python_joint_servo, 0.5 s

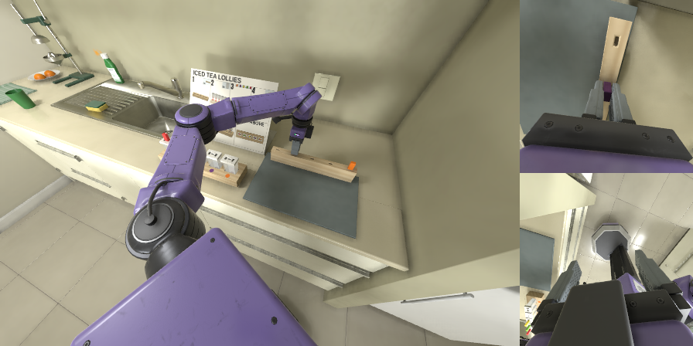R joints 150 63 74 120 79 141 -139, 327 -233 319, 0 0 -100, -57 -82 0, 94. L joints 96 55 87 84 57 112 107, 565 333 90, 0 0 -100, 91 42 0, 15. Torso joints 751. Head 46 50. Camera 103 56 562, 44 47 -77, 72 -69 0
right.servo_j([2.616, 1.099, 1.296, 2.087, 1.370, 2.453, -2.427])
right.gripper.move(0.094)
left.servo_j([1.679, 0.968, 1.512, 1.470, 0.992, 1.960, 1.860])
left.gripper.move(0.015)
torso.move(0.751)
head.move(0.809, 0.872)

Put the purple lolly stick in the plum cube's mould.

left.servo_j([1.724, 0.961, 1.505, 1.459, 0.989, 2.009, 1.831])
left.gripper.move(0.008)
